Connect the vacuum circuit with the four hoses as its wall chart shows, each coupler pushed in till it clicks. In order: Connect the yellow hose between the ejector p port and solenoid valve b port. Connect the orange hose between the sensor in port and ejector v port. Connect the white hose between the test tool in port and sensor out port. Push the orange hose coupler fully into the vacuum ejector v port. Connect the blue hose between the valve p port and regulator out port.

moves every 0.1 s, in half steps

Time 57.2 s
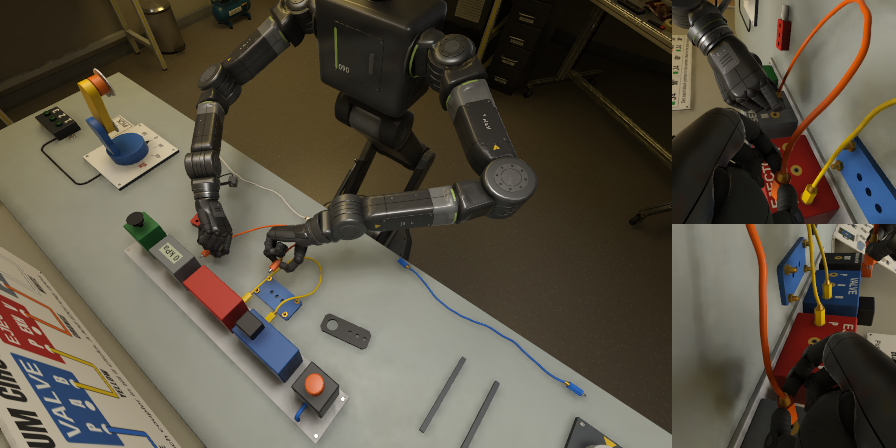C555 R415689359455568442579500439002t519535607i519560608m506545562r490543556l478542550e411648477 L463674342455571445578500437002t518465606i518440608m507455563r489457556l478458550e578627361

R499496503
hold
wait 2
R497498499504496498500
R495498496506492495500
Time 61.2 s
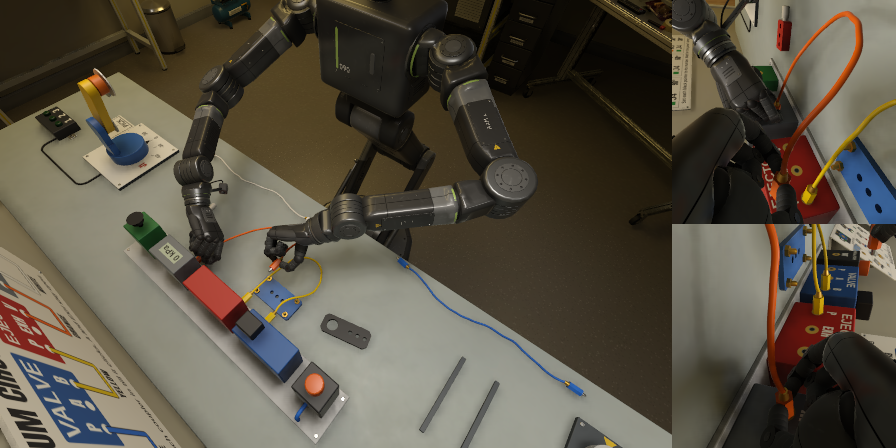C555 R411689354456564437582500442001t522537606i518561608m506545562r490543556l478542550e413648473 L463674343455571445578500437002t518465606i518440608m507455563r489457556l478458550e578627361

R500502504
R505502504e496494502
hold
R504502507
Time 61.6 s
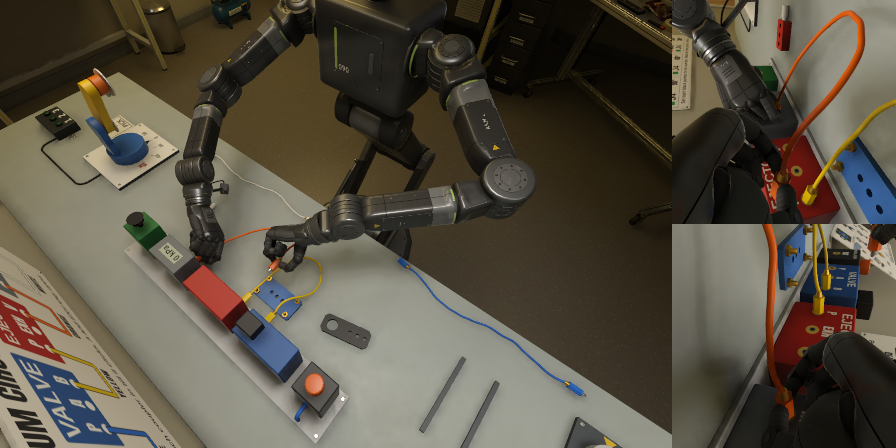C555 R411689354455564438581500441001t521537606i518560608m506545562r490543556l478542550e413647474 L462674343455571445578500437002t518465606i518440608m507455563r489457556l478458550e578627361

hold
hold
hold
R502496504500500500500
hold
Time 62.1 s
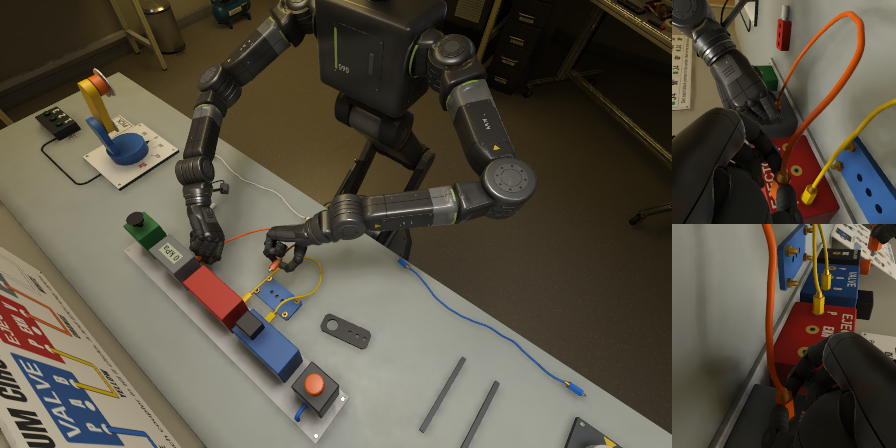C555 R411689354455564438581500441001t521537606i518560609m506545562r490543556l478542550e412647474 L463674342455571445578500437002t518465606i518440608m507455563r489457556l478458550e578627361

hold
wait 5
R502498504t500516490i504483489 L497498504
R503500505t500505497i501494497
Rt500499500i500501500 L496500505
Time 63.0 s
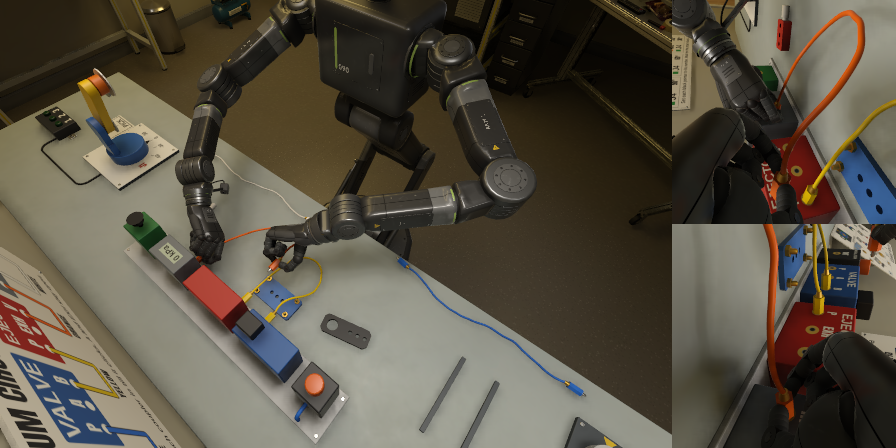C555 R411689354455564438581500441001t521536606i518560609m506545562r490543556l478542550e413647474 L462674343455571445578500437002t518465606i518440608m507455563r489457556l478458550e578627361

Rt500498500 L496502505
Rt500498500i500502500 L494502505
Rt501497501i500502500 L496500505
Rt499493500i499506499m500499502r500499502l500499501 L496500505
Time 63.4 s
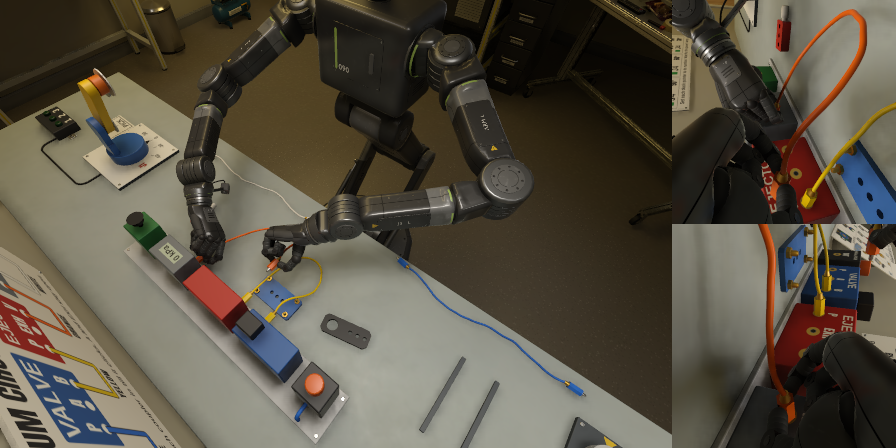C555 R411689355455564438581500442005t521534607i518563609m506545562r490543556l478542550e413647474 L461675343455571445578500437002t518465606i518440608m507455563r489457556l478458550e577628361

R501492502t498492501i499507499m500499507r500498504l500499503 L496500505
R503474505t497494501m500498507r500499503l501498506 L496500505
R503454514500500500500t497497500i500502500m500499507r500499506l501499504 L494500505t499489494i502512494
R496442545502502499500t498499499m500500505l501498504 L489504508
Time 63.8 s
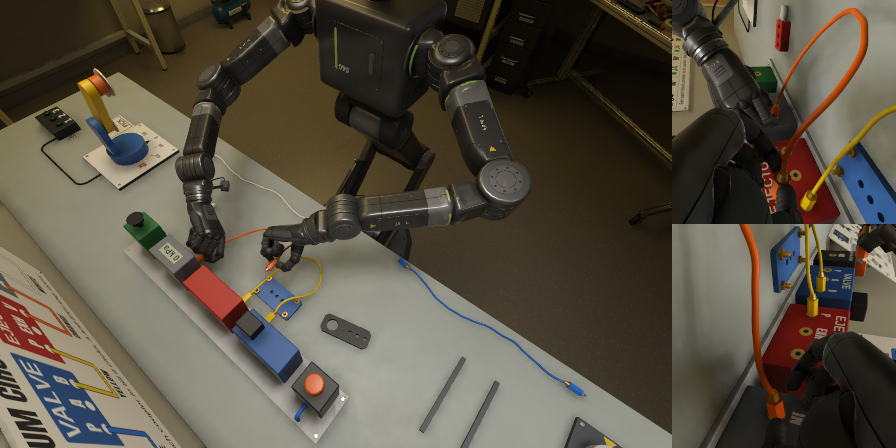C555 R412686355455564438581500442015t519526608i517569608m506543570r490541560l478540555e411646475 L461676343455571445578500437002t517465606i518440608m507455563r489457556l478458550e576628361

R488442576504504498500i500499500r500500504l501498503 L475510513500502500500
R477456600504504495500m500500502r500500502 L449524524499504498500
R471470610506504495500r500500502l500500502 L422540536499504498500
R467480614508504494500m500500501 L404552541
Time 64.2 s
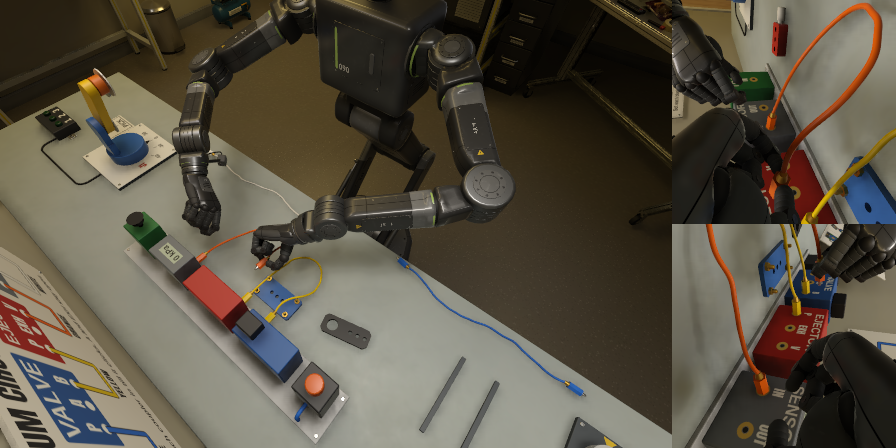C555 R408677372455567440580500439015t518526607i517568608m506543574r490541565l479538559e403642490 L452680347455571446576500436002t516465606i518440609m507455563r489457556l478458550e567632361

R468484611508506494500 L402552537500504500500t502488493i503513493
R475486594 L416538517t502485491i503515491
R483488572504504495500r500499501 L433524497t503483489i504517489
R493492538 L455508478t504481488i502519487
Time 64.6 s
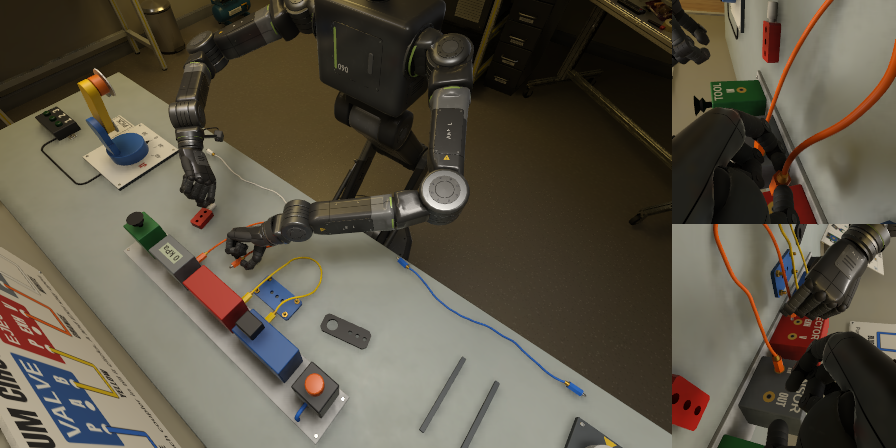C555 R403675390455570444578499437015t518526607i517568608m506543574r490541566l479539559e399639507 L435689351454571447575500434001t515464606i520440609m507455563r489457556l478458550e550637363

R498496514 L471502475t505479487i503521486
L488498481t505479487i505520486
R503498501 Lt503483490i503516490m500500499r500499499
Lt502487493i502512493m500499498r500499498l500500499
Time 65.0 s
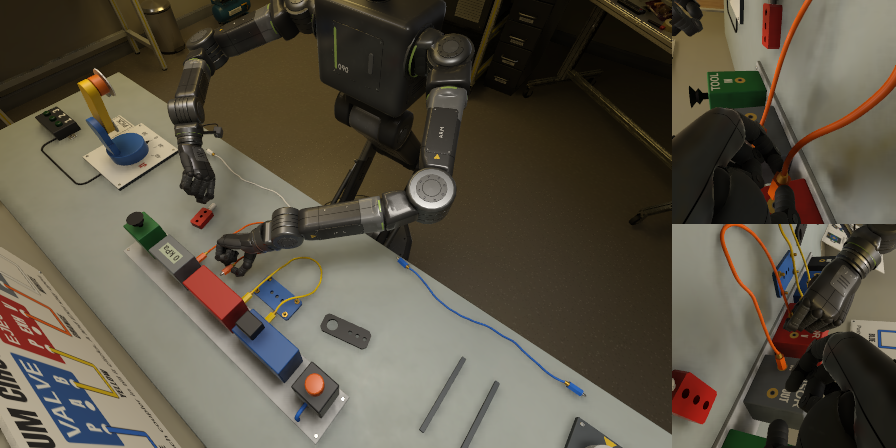C555 R403674392456571445577499437015t518526607i517568608m506543574r490540566l479539559e399639509 L431689347454571447575500434002t516465606i518441608m507455563r489457556l478458550e546637364

Lt502489493i502511493m500500499r500500499
Ll500500501
hold
L502498499
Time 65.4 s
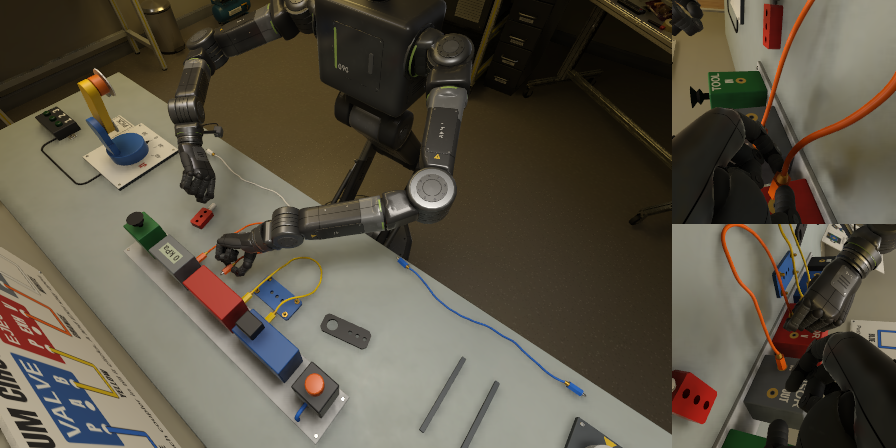C555 R403674392456571445577499437015t518526607i517568608m506543574r490540566l479539559e399639509 L431689347454571447575500434002t516465606i519441608m507455562r490457555l478458550e546637364

R504498498 L504498498
hold
hold
hold
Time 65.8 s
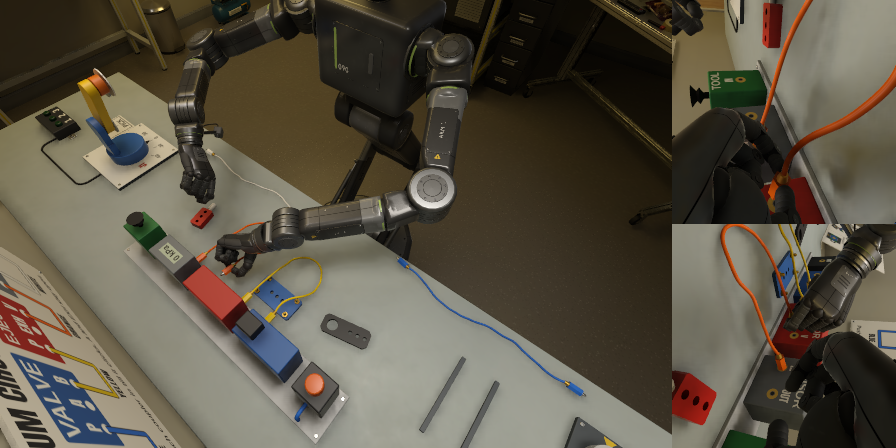C555 R403674391456571445577499437015t518526607i517568608m506543574r490540566l479539559e399639509 L431689347454571447575500434002t516465606i519441608m507455562r490457555l478458551e546637364

L499498498505492497500
L497498495508486494500
L495498494506488495500
L496498493
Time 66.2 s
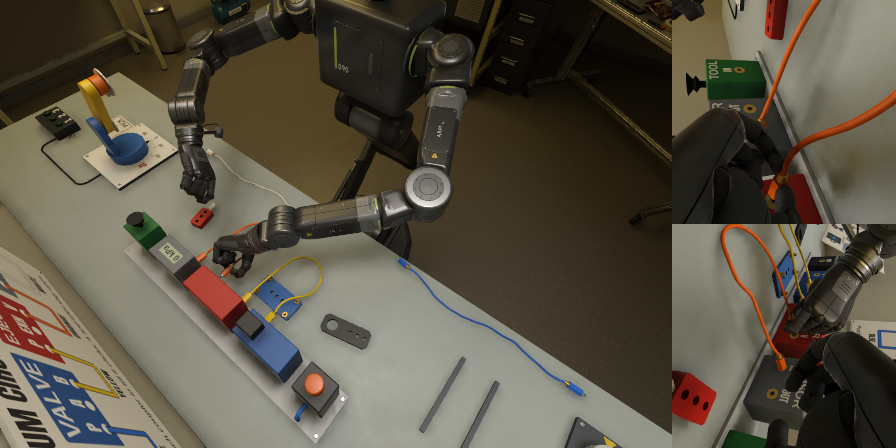C555 R403674391456571445577499437015t518526607i517568608m506543574r490540566l479539559e399639509 L431690346460574447579500439002t516465606i519441608m507455562r490457555l478458551e544637364

L496498493
L497496490
L498496492494500505500
L499496494487500509500e506500499
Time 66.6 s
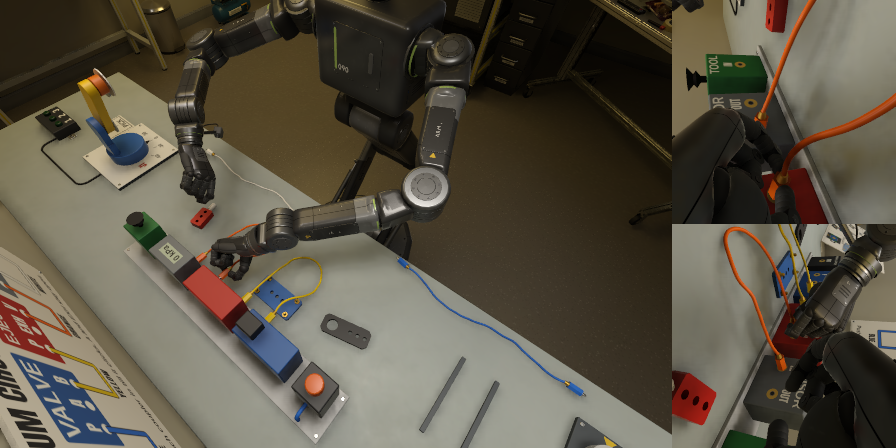C555 R403674391456571445577499437015t518526607i517568608m506543574r490540566l479539559e399639509 L430689344458572445580500439002t517465606i519441608m507455562r490457555l478458551e543637364

L502498495484500513500
L501496493484500513500t503488494m500500501
L499496489t503486493i502513493r500500501
R502498499 L498494488t503483491i503515491
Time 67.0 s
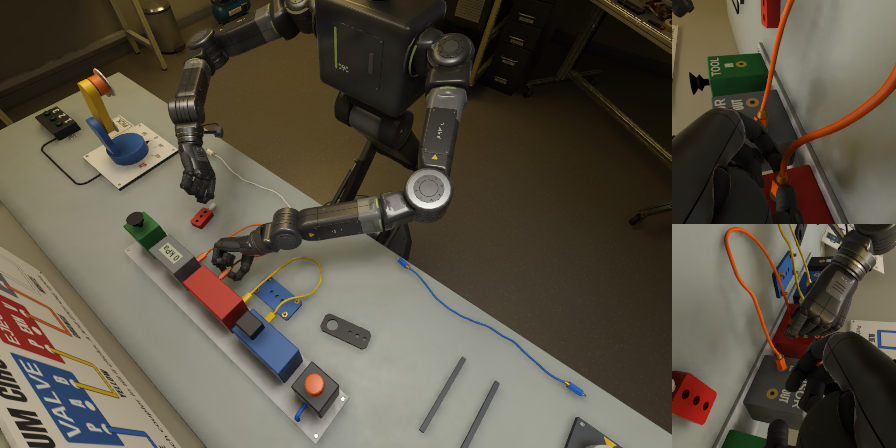C555 R403674392456571445577499437015t518526607i517568608m506543574r490540566l479539559e399639509 L429689344454565440579500439002t518465606i519440608m507455562r490457556l478458551e545639365

Lt502481489i503518489
L503496489498498501500t502480487i504520487
Lt502478486i505522485
Lt502477485i505523484
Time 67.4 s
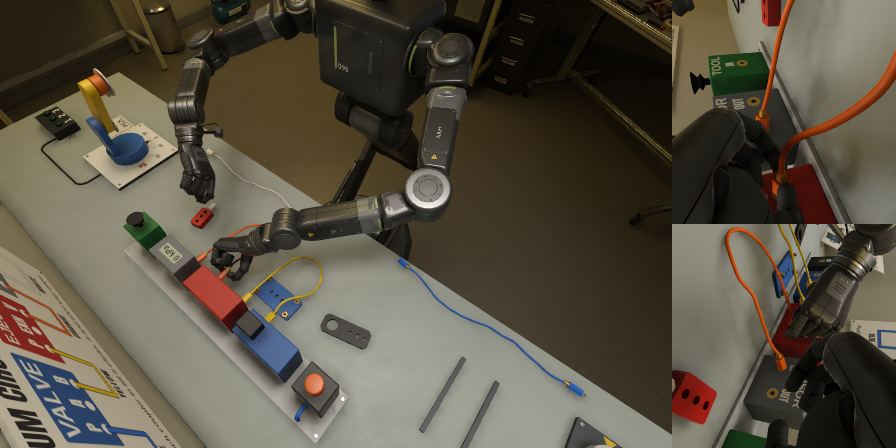C555 R403674392456571445577499437015t518526607i517568608m506543574r490540566l479539559e399639508 L429689343454565439579500439002t519464606i519440608m507455563r490457556l478458551e544638365

hold
L503498489
L502500486
L501500484
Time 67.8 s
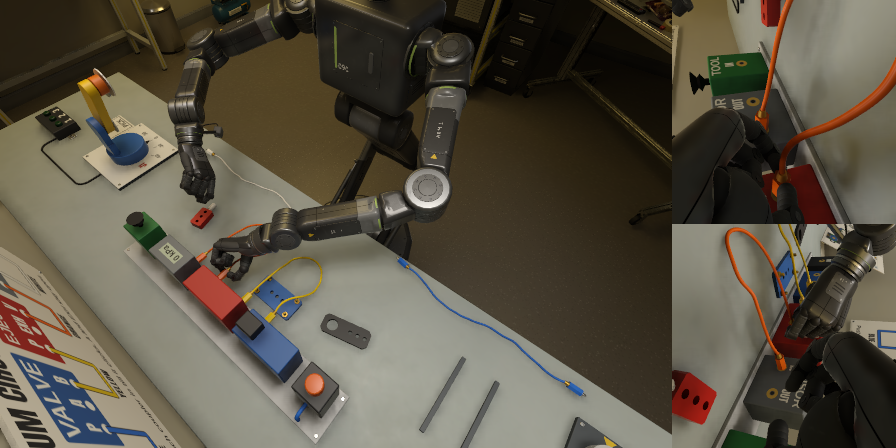C555 R403674392456571445577499437015t518526607i517568608m506543574r490540566l479539559e399639508 L429689343453565439579500439002t519464606i518440608m507455563r490457556l478458551e544638365

L501498479
L501498479
L500498478
L500498478
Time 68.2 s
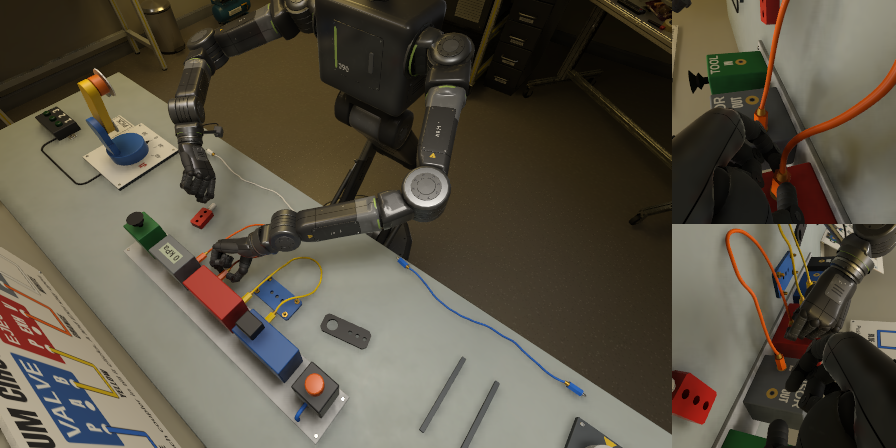C555 R403674392456571445577499437015t518526607i517568608m506543574r490540566l479539559e399639508 L428689343453565440579500439002t519464606i518440608m507455563r490457556l478458551e543638365

L500496478
L498496479
L498496479
hold
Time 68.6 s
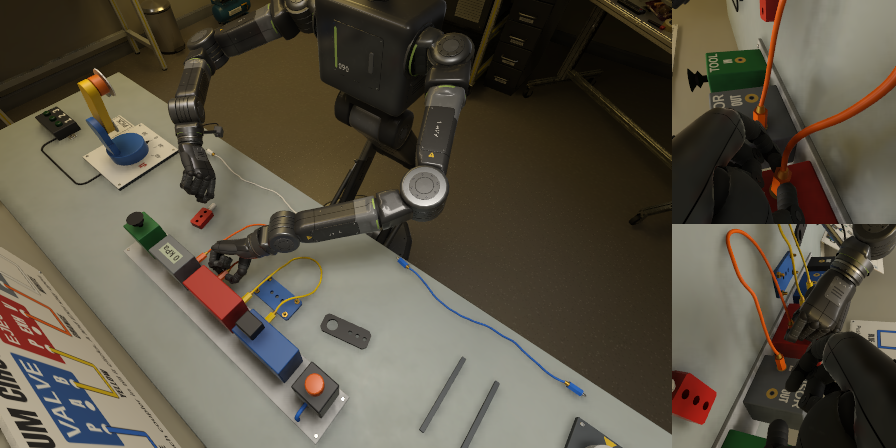C555 R403674392456571445577499437015t518526607i517568608m506543574r490540566l479539559e399639508 L428689342453565440579500439002t519464606i518440608m507455563r490457556l478458551e543638365

hold
L501496481
hold
hold
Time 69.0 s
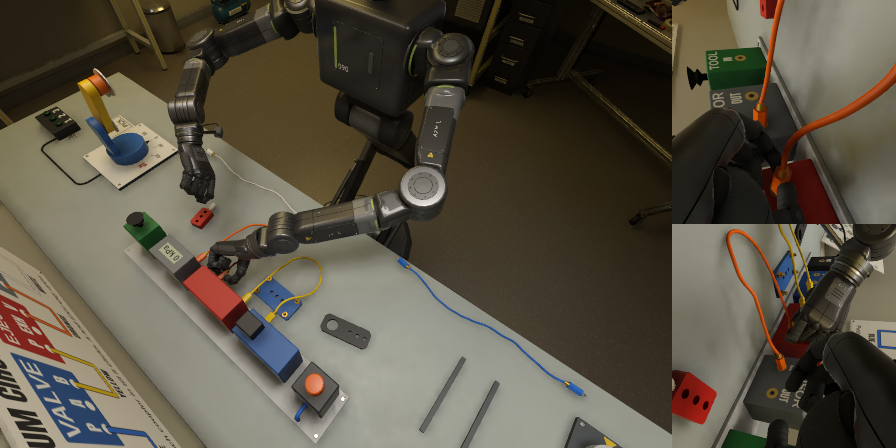C555 R403674392456571445577499437015t518526607i517568608m506543574r490540566l479539559e399639508 L427689341453565439579500439001t519464605i518440609m507455563r490457556l478458551e542637365

hold
Lt501479486i505524482
hold
hold
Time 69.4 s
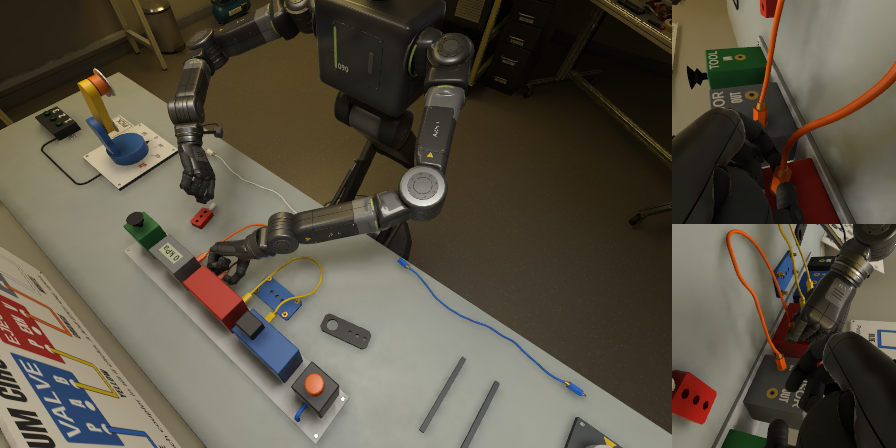C555 R403674392456571445577499437015t518526607i517568608m506543574r490540566l479539559e399639508 L427689341453565439579500439001t519463605i519440609m507455563r490457556l478458551e542637365

L505494488
hold
hold
L504492487
L504494487
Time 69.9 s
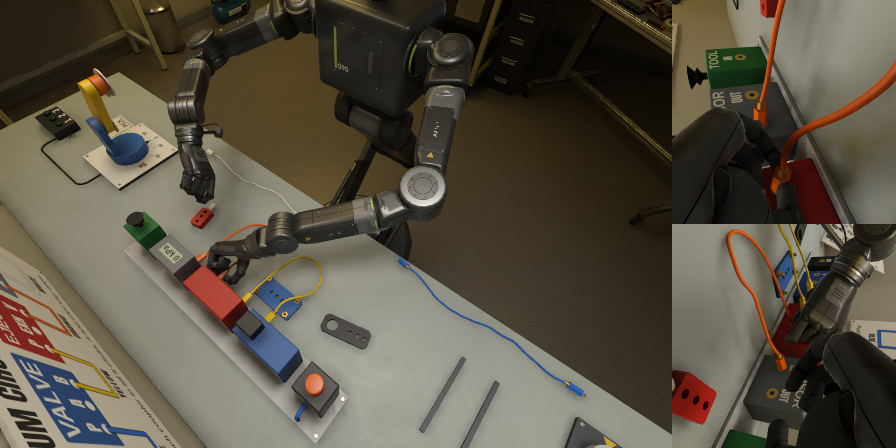C555 R403674392456571445577499437015t518526607i517568608m506543574r490540566l479539559e399639508 L427689341454565439579500439001t519463605i519439609m507455563r490457556l478458551e542637365

L502496486
hold
L501494484
hold
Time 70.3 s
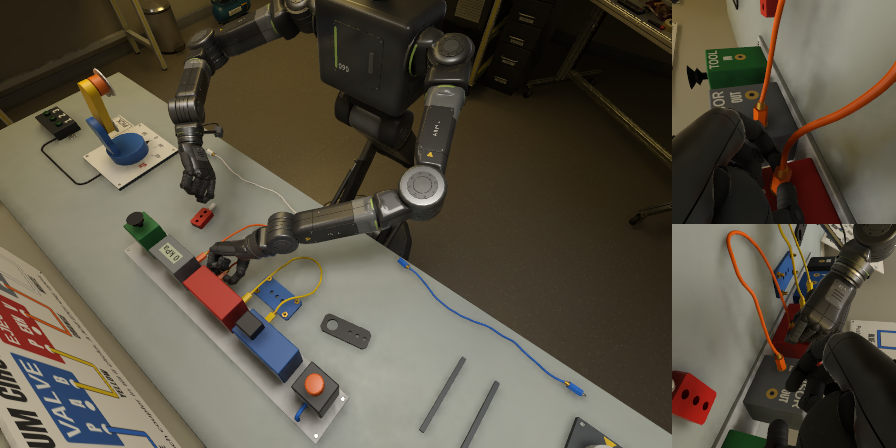C555 R403674392456571445577499437015t518526607i517568608m506543574r490540566l479539559e399639508 L427689341454565439579500439001t519464605i519439609m507455563r490457556l478458551e542637365

hold
Lt500479487
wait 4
L501492484
hold
L500494482
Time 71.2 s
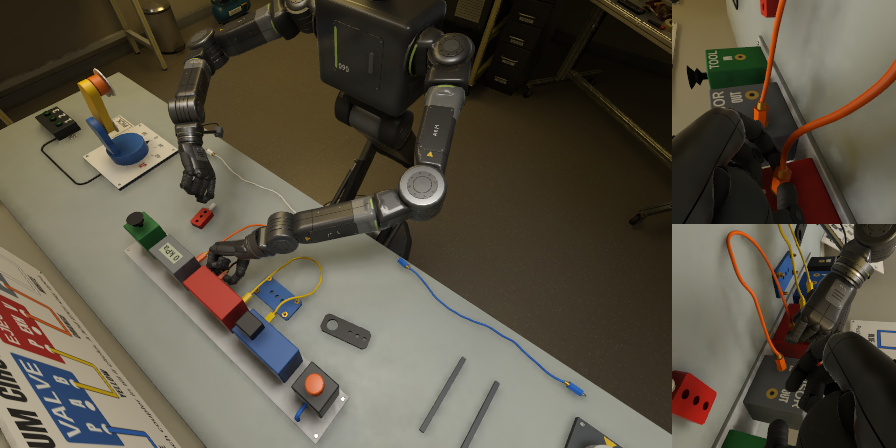C555 R403674392456571445577499437015t518526607i517568608m506543574r490540566l479539559e399639508 L427689341454565439579500439001t519464606i519439609m507455563r490457556l478458551e541637365

hold
L499494480t502478485i505523483
hold
hold
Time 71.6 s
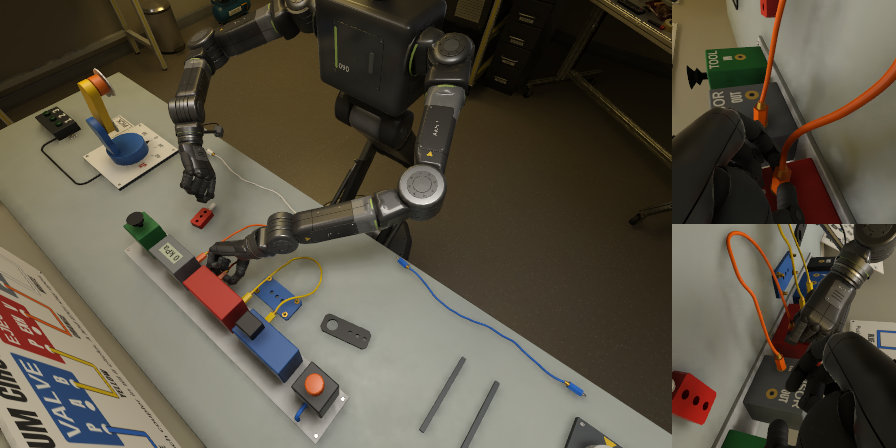C555 R403674392456571445577499437015t518526607i517568608m506543574r490540566l479539559e399639508 L427689341454565440579500439002t519464605i518439608m507455563r490457556l478458551e541637365

hold
hold
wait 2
L498492479
hold
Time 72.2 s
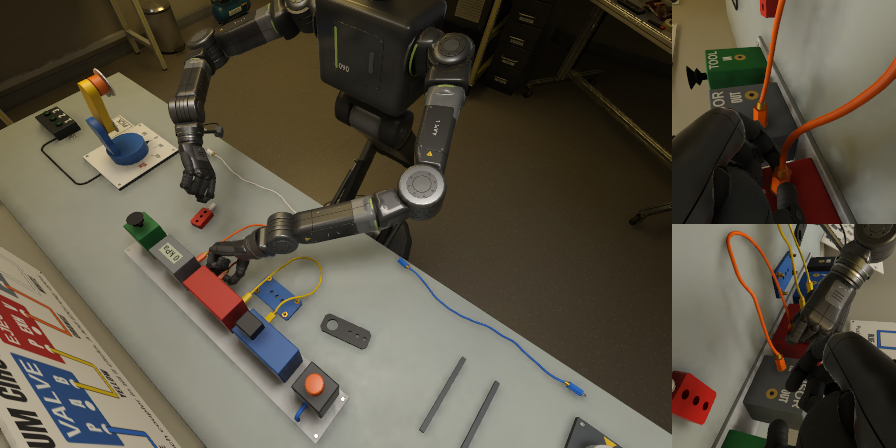C555 R403674392456571445577499437015t518526607i517568608m506543574r490540566l479539559e399639508 L427689341454565440579499439002t519464605i518439608m507455563r490457556l478458551e541637365

hold
L497494477
hold
L496494475
hold
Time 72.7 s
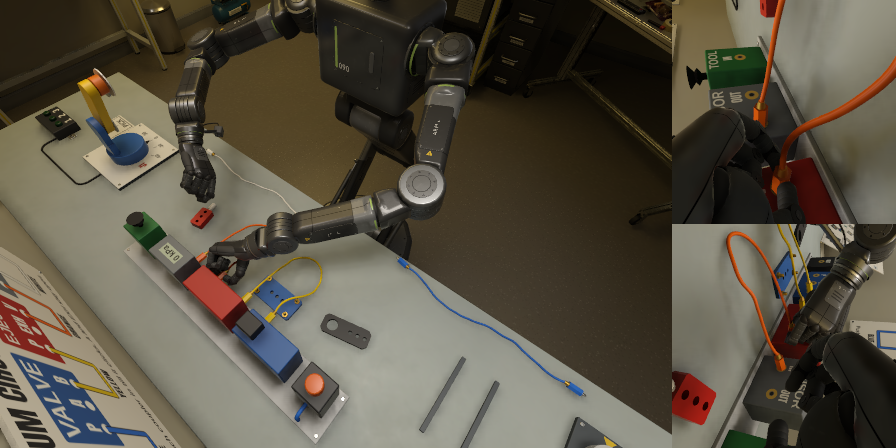C555 R403674392456571445577499437015t518526607i517568608m506543574r490540566l479539559e399639508 L427689341454565440579499439002t520464605i518439608m507455563r490457556l478458551e541637365

hold
L497494477
hold
hold
L498496483
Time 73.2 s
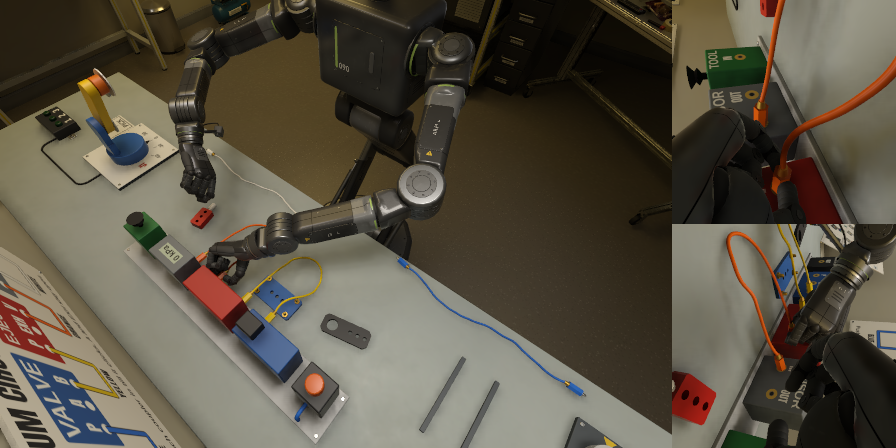C555 R403674392456571445577499437015t518526607i517568608m506543574r490540566l479539559e399639508 L427689341454565440579499439002t520464605i518439608m507455563r490457556l478458551e541637365

L502500490
L503502496
L504504500
L504504500
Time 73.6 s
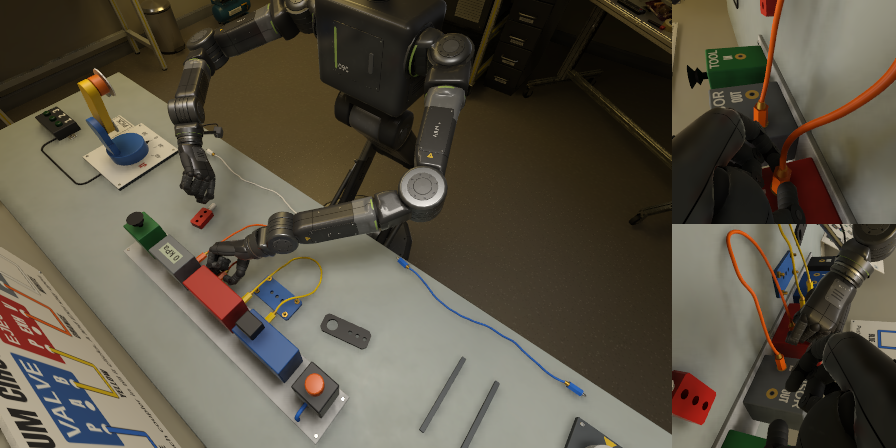C555 R403674391456571445577499437015t518526607i517568608m506543574r490540566l479539559e399639508 L427689341453564439579500439002t520464605i518439608m507455563r490457556l478458551e542638365

L504504500
hold
hold
L503498501500500500500
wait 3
Lt501481488i505521486
Lt500491495i502510495
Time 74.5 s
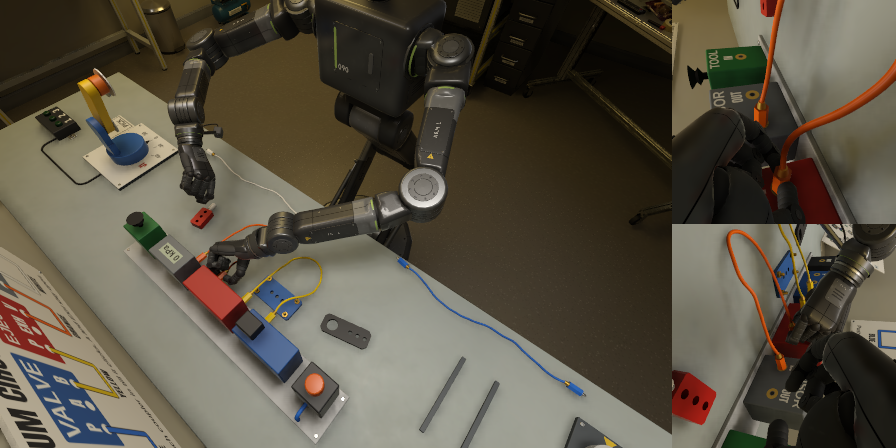C555 R403674391456571445577499437015t518526607i517568608m506543574r490540566l479539559e399639509 L427689341453564439579500439002t520464605i518439609m507455563r490457556l478458551e542638365

Lt500501500i500499500
hold
Lt500502500i500498500
Lt500503500i500498500
Lt500505502i499496500
Lt500504501
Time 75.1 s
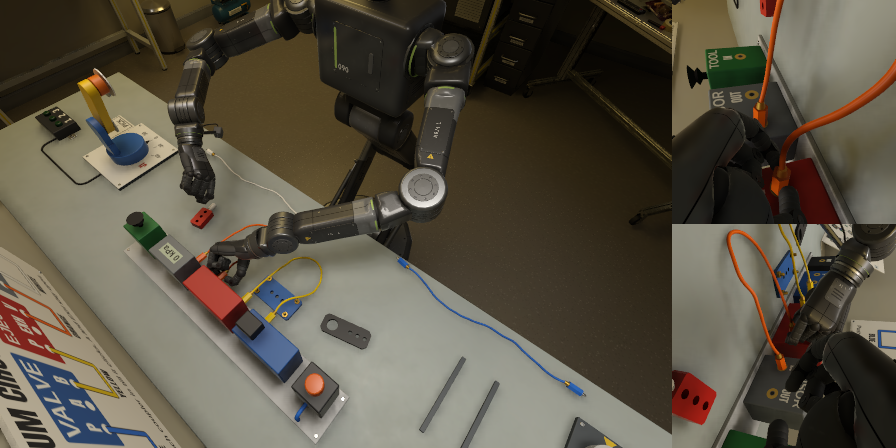C555 R403674391456571445577499437015t518526607i517568608m506543574r490540566l479539559e399639509 L427689341454564439580500439008t520469606i517435609m507455563r490457556l478458551e542638365

Lt499503500i500498499m500501505r500500503l500500503
Li500500499m500501506r500502506l500502504
Lt498501500m500500506r500501504l501503506
Lm500500506r500502505l501501503
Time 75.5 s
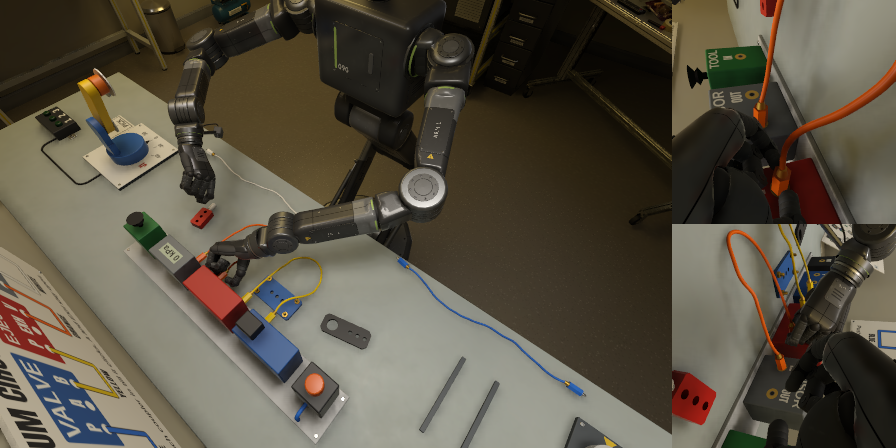C555 R403674391456571445577499437015t518526607i517568608m506543574r490540566l479539559e399639509 L427689341454564439580500439010t518470606i517434608m507456569r490458561l478460556e542638365

Lm500501505r500502504
Lm500501504l500500502
Lr500500502
hold
L505498504l501500501
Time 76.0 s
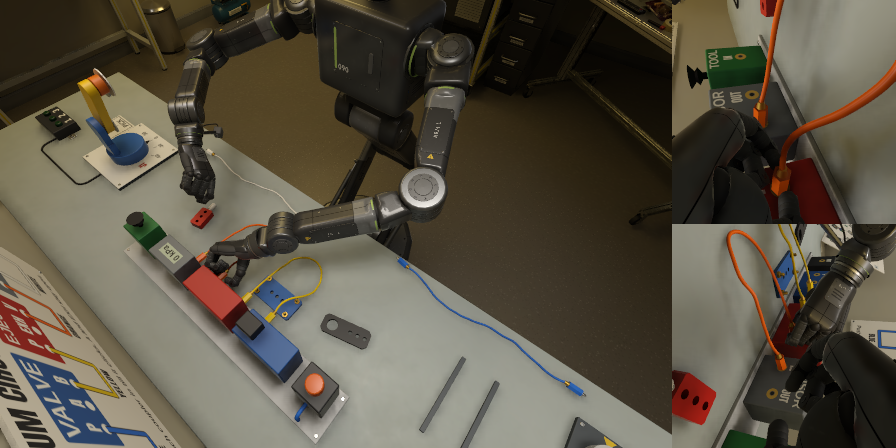C555 R403674391456571445577499437015t518526607i517568608m506543574r490540566l479539559e399639509 L427689341453564439580500439010t518471606i517434608m507457574r490460565l478460558e542638365

L510502511504502498500r500500501
L514504518506504495500l501501501
L515502519508504494500
L513498520506504495500
